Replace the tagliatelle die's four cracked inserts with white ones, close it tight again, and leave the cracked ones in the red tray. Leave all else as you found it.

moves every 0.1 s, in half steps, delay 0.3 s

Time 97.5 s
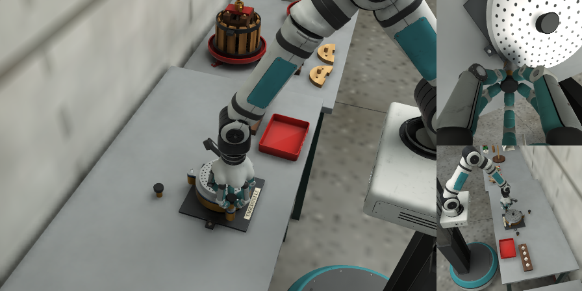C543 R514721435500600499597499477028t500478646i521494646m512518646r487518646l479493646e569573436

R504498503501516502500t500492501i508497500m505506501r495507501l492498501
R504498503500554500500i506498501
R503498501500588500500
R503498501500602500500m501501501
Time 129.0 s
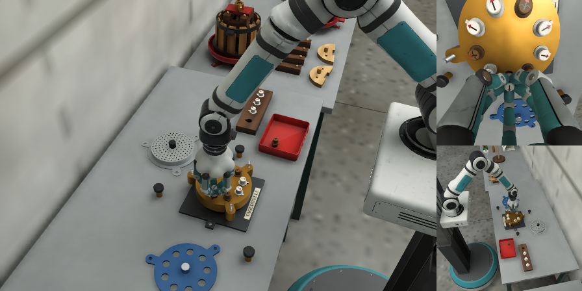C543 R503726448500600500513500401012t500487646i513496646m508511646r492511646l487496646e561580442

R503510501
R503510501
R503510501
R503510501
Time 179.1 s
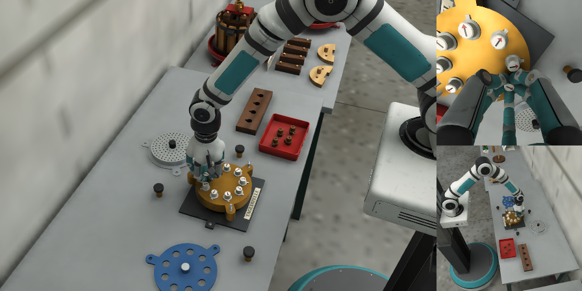C543 R497731464500600500429500570012t500487646i513495646m508511645r491511646l487496646e557587451

R504504500t500508496i488502494m495494496r507491494l511502494
R504500500500498500500t500502499i497501499m499499499r502498499l503501499
Rt500499500i501500500m500501500r500501500l499500500
R503500501500500500500
Rt500499500m500501500r500500499
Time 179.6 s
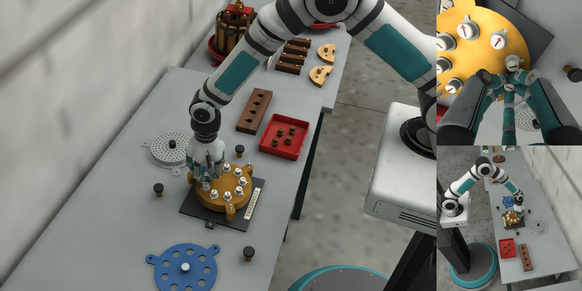C543 R497731464500600500429500571012t500487646i513495646m508511645r491511645l487495646e557587450

Ri501499500m501501500r499501500l499500500
Rt500497499i504498499m503503500r498503499l497499499
Rt500493500i507498500m505507501r496506501l493498500
Rt500493500m506508501
Ri504499501m506509502r498503501
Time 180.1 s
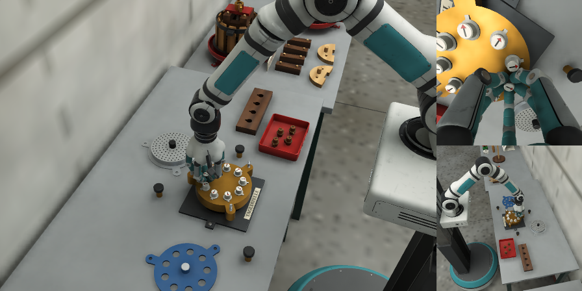C543 R497731464500600500429500571017t500484646i515494646m509513645r490514646l485495646e557587450

R503486501m505509503
R501466502
R500448496t500498500i503499500m503508502r499502500l498499500
R501440481500496500500m499500500
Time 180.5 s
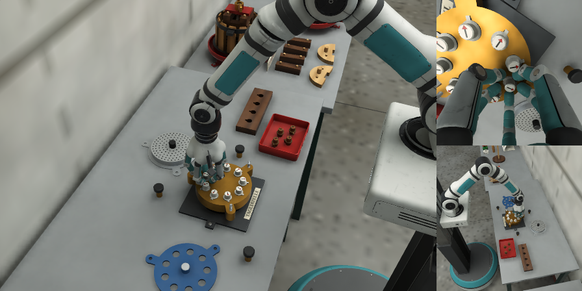C543 R497730463500600500429500570030t500477646i521493646m515519646r487518646l479493646e557586450

R495448451500484500500m498497499
R487464414500466500500
R482480388500450500500
R481492377499442498500
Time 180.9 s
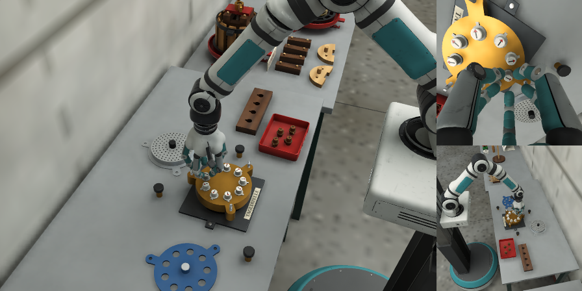C543 R496719459500600501426499567035t500476646i523492646m516523647r486520646l477492646e562580447

R480498375497440499500m500499500
R482498374498440501500
R482502374498442501500
R482510374500442500500
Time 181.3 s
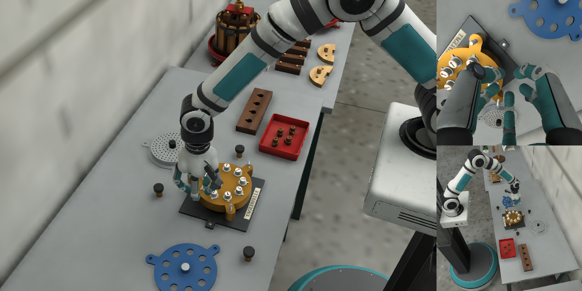C543 R491717433500600501405500532034t500475646i524492646m515521646r486520646l477492646e561580434

R484530387500444500500
R488556412498448501500
R493566443498462501500
R498560474498480501500
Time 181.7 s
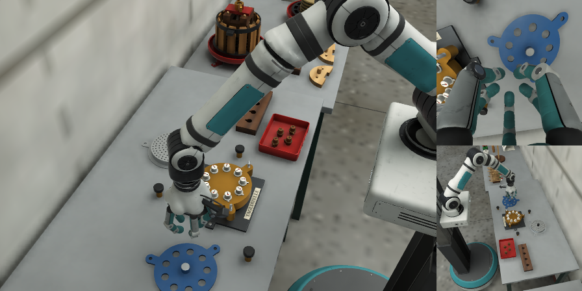C543 R487720406500600501401500489034t500475646i524492646m515520646r486520646l477492646e558586421

R501540493498492501500
hold
R503500501
hold
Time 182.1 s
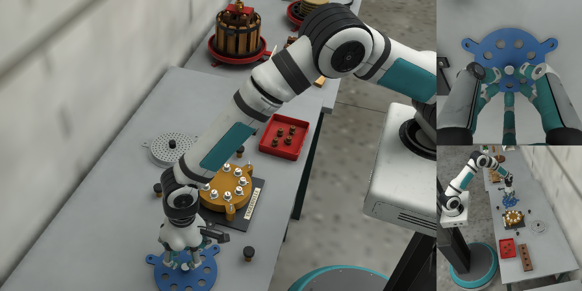C543 R485733398500600501405500470034t500475646i524492646m515520646r486520646l477492646e552595416

hold
R503514501
R503528501
R503540501
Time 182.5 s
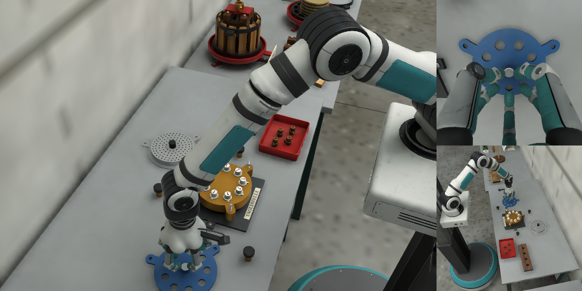C543 R485733398500600500405500470034t500475646i524492646m515520646r486520646l477492646e552595416

R501542502t500501500i499500500m499499500r501499500l501501500
R504536503t500505500i496502500m497496500r503496500l504502500
R504524503t500508500i492503500m495493500r505493500l507503500
R503510501t500507500i490503500m494492500r503496500l509503500
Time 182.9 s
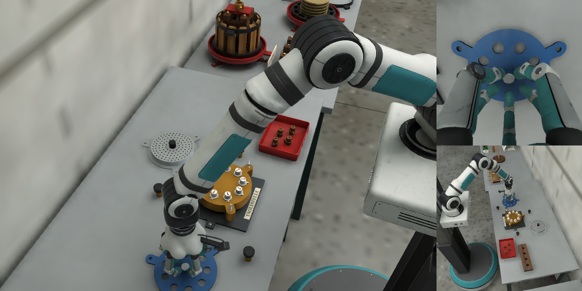C543 R485741398500600500405500470033t500476646i524492646m515520646r486520646l477492646e549601415

R503502501i495501500m497496500r503496500l504501500
Ri496501500m497496500r500499500l504501500
Rt500507496i491503494m494492494r506491494l509503494
R503496501t500513492i482506488m488484488r512483488l518506488
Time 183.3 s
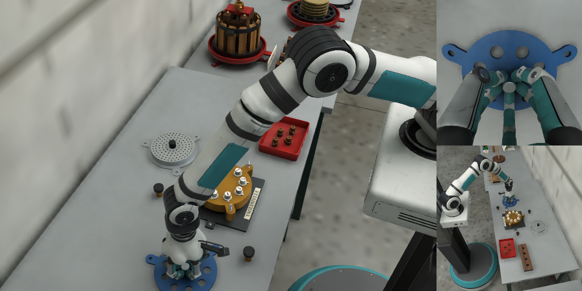C543 R485745398500600500405500470020t500482647i517494647m510514647r489515647l483495647e548603415

R503488501t500519488i475508482m484479481r516478482l525508482
R503472501t500517489i476508483r515479483l524508483
R503450501m485480483l523508484
R503430501i477507484r515480484
R501414502
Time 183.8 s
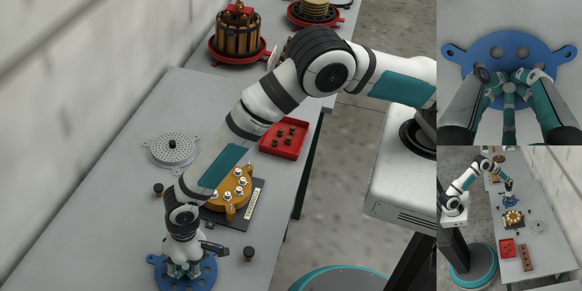C543 R485744398500600500405500470016t500484645i515495646m509513646r490513646l485495646e549601415

R502406504
R506416511
R510434524
R521456550
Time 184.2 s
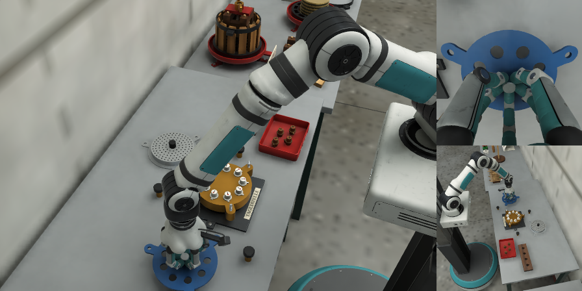C543 R485729398500600500405500470016t500484645i515496646m509513646r490513646l485495646e555591417

R531470576
R537484593
R540492599
R540496599
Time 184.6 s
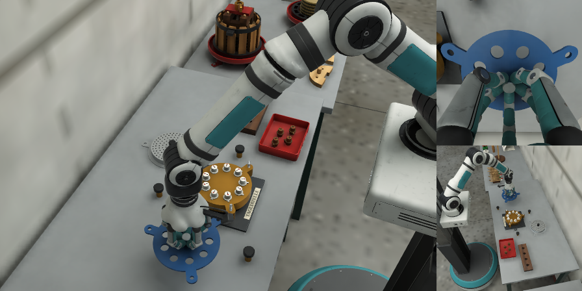C543 R488717406500600500405500470016t500484645i515496646m509513646r490513646l485495646e561582422

R542496598
R541496600
R541496600
R540500599
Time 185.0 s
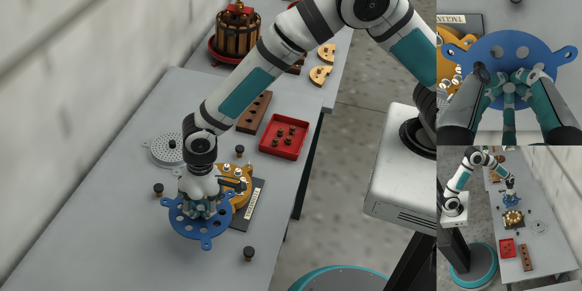C543 R496716427500600500405500470016t500484645i515496646m509513646r490513646l485495646e565576433

R540504594
R534514582i477506484l523509484
R526520563
R517524536
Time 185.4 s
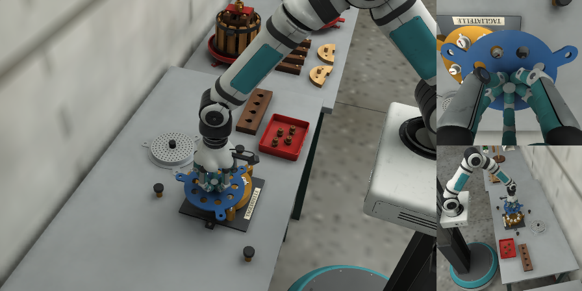C543 R505716448500600500405500470016t500484645i515496646m509513646r490513646l485495646e568573443

R510522515
R505512504
hold
hold
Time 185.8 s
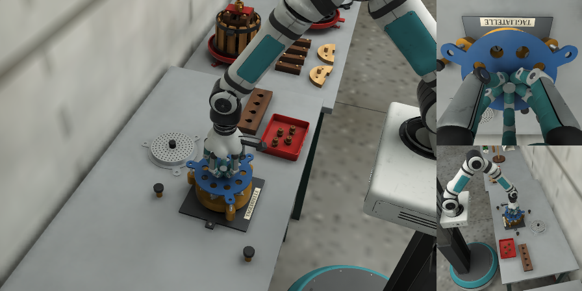C543 R509721459500600500405500470016t500484645i515495646m509513646r490513646l485495646e567575448

hold
R503498501
R503500501500498500500
R503502501
R503504501
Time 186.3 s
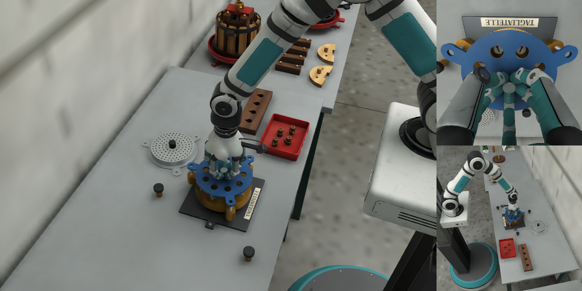C543 R509722459500600500405500470016t500484645i515495646m509513646r490513646l485495646e566576448

R503506501
R503508501
R503508501
R503508501
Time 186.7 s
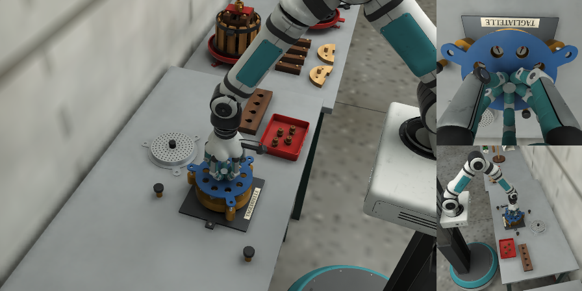C543 R509724459500600500405500469016t500484645i515495646m509513646r490513646l485495646e565577448

R503508501i477505484
R503508501
R503508501
R503508501
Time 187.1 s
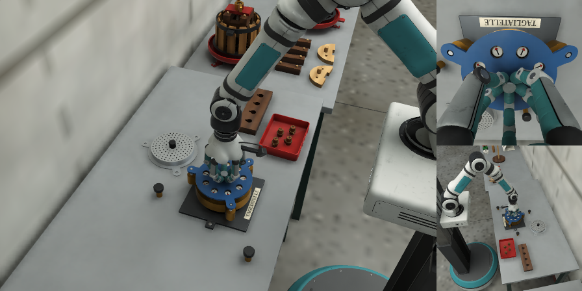C543 R509726459500600500405500469016t500484645i515495646m509513646r490513646l485495646e564578448

R503508501
R503508501
R503508501
R503506501
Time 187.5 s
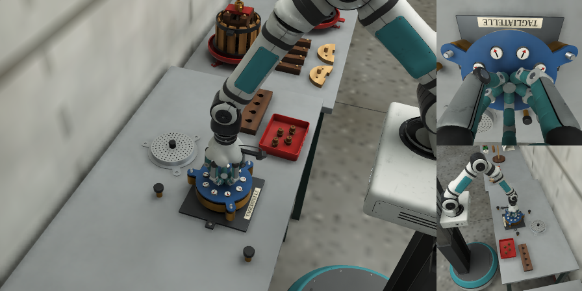C543 R509729459500600500405500469016t500484645i515495646m509512646r490513646l485495646e562580448

R503496501
hold
hold
hold
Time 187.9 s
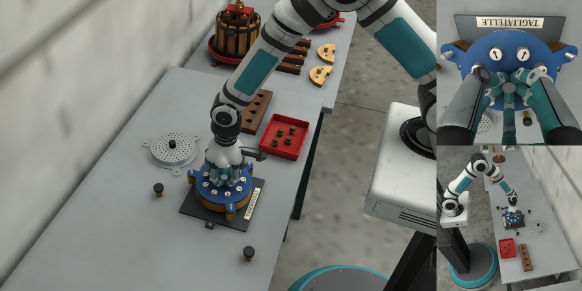C543 R509730459500600500405500469016t500484645i515495645m509512646r491513646l485495646e562580449

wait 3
R501498502t500511494i484503491m490486490r510486490l516507490
Rt500503499i496501498m498497498r502497498l504502498
Rt500499500i501500500m500501500r500501500l499500500
R503500501
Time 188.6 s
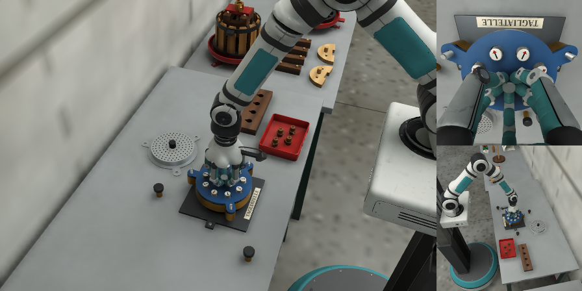C543 R509730459500600500405500469016t500484645i515495646m509512646r490513646l485495646e562580449

Rt500499499m500500499r500500499
Ri500500499m500500499r499500499l499500499
Rt500497500i503499500m502503500r498503500l497499500
R503492501t500493500i507497500m504507500r496505500l493498500
R503474501t500493501i508497501m505508501r496505501
R500458504t500496501i505498501m503505501r498503501l496499501
R494450514m501501501
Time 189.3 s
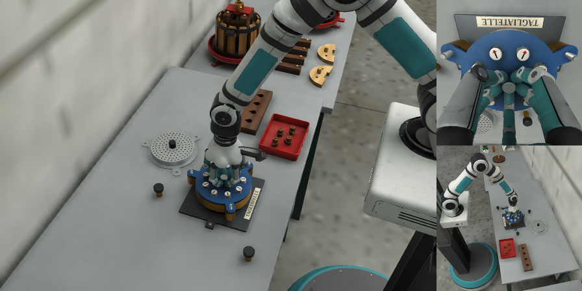C543 R509730459500600500405500469023t500480645i518494646m511515646r488516646l482494646e562580448

R477452530
R454464555
R438480575
R429490584
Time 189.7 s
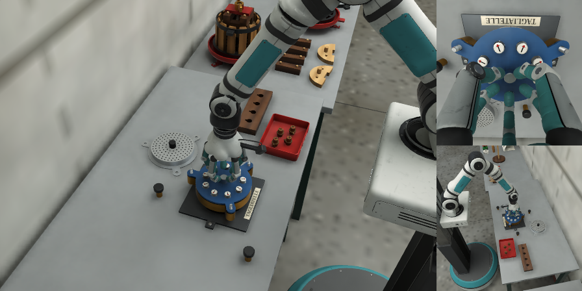C543 R508721461500600500405500469034t500475646i524492647m515521647r486520647l476492647e567576449

R426496588
R426498588
R426500588
R426504588
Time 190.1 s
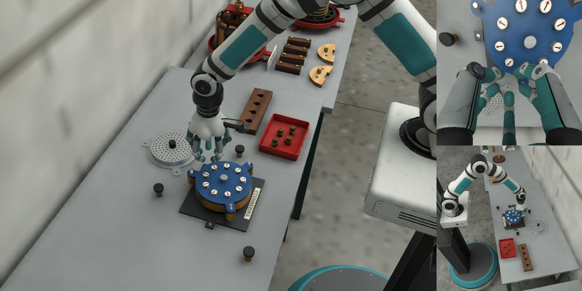C543 R494717477500600500405500469034t500475646i524492647m514520647r486520647l476492647e561584457

R430514586501502502500
R440532572
R456544554
R477544530
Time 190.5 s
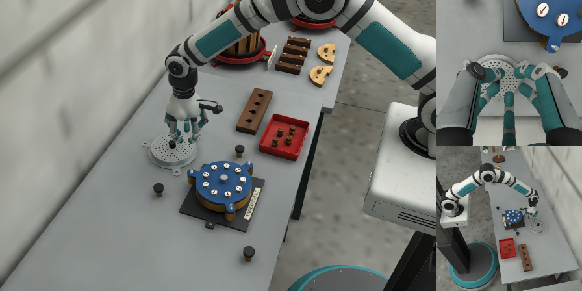C543 R477718496501600500405501469034t500475646i524492647m514520647r486520647l476492647e554599466

R492534511
R499516503
hold
hold
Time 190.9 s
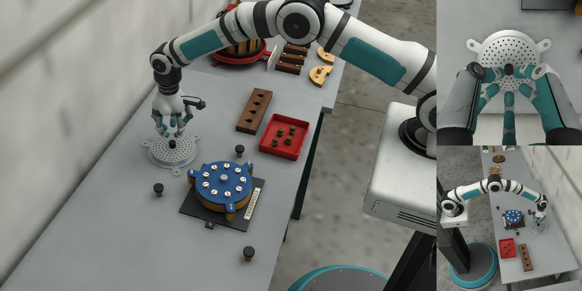C543 R469727506501600500405501470034t500475646i524492647m514520647r486520647l476492647e549613470

R502514499
R502530499
R502540499500498500500
R503542501t500502500i498501500m499498500r501499500l502500500
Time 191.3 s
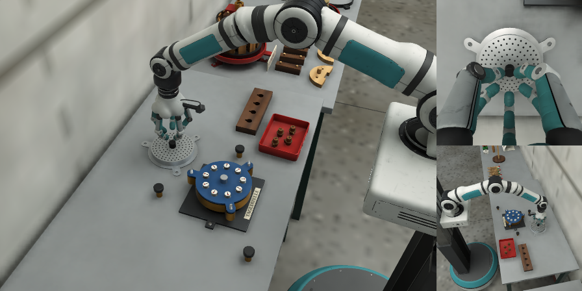C543 R469729506500600500405500470034t500475646i524492647m514520647r486520647l476492647e549614470

R503536501t500505500i495502500m497495500r503496500l505502500
R504526500t500508500i492503500r505493500l508503500
R503512501t500505500i495502500m497495500r503496500l505502500
Rt500505500i495502500m496495500r503495500l506502500
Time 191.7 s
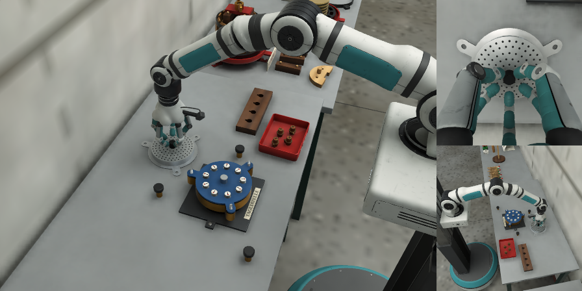C543 R469738506500600500405500469032t500476647i523492647m514519647r486519647l477493647e547621471

Rt500501500i498500499m499499499r501498499l502500499
Rt500508496i488504493m493491493r508490493l512504493
R502496499t500516490i478507485m486482485r514481485l522507485
R502486499t500521486i471509479m482476479r518475478l529509478
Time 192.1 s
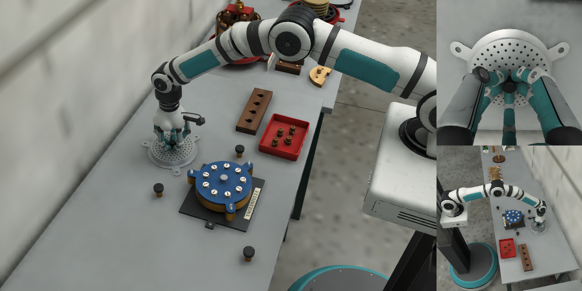C543 R469741506500600500405500469020t500482647i518495647m511514648r489514647l483495647e547622471

R503472501t500522485i469510477m481474477r519474476l530510476
R501450502i470509476
R503430501r519474476
R503412501i470509477
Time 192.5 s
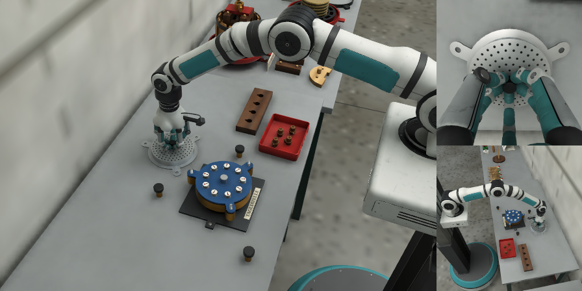C543 R469740506500600500405500469016t500485645i515495645m510513645r491513646l486495646e547620471

R504404500
R506414495
R513430486
R533452467
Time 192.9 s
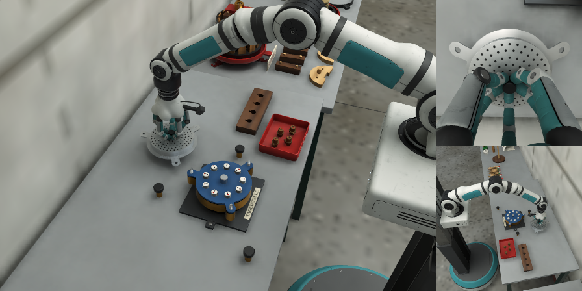C543 R469725506500600500405500469015t500485645i515495645m510513645r491512646l486495645e550609469

R551466446
R563478431
R567486425
R570492423
